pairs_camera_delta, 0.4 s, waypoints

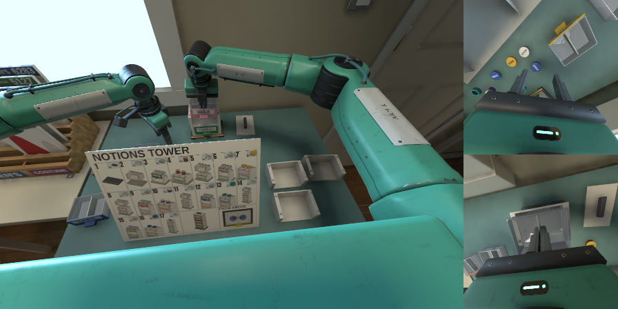R -113 -193 682, -9 40 91, 99 -5 12, 2. L -243 -62 607, 0 59 81, -72 -56 41, 54. Base. Head -6 54. Camera 587, 0 -58 -81

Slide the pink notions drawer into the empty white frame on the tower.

R: position x=+2 y=+3 z=+3 rotation rx=+0.4 ry=+2.3 rz=-1.7 grip=-2 | L: position x=+0 y=+0 z=+0 | base forward=+1 left=+1 turn_left=+0.0 | head pan=+0.1 tilt=+0.0
